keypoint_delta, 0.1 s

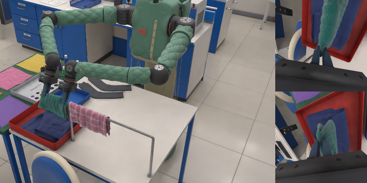R -522 1048 1503, -23 90 -37, 49 43 76, 11. L -391 1048 1428, -23 90 -36, 49 43 76, 9. Base. Camera 1242, 2 56 83, 100 -4 0

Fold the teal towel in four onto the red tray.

R482504481502498496496496489 L483506484495494488501496495 B500500500
